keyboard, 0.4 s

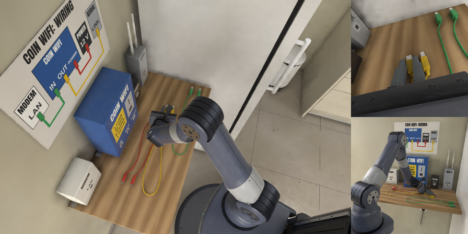R -5 968 582, 13 51 85, 99 1 -16, 15. Camera 988, 3 87 49, 100 -4 0

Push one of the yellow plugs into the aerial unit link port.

> d1 f8 x2
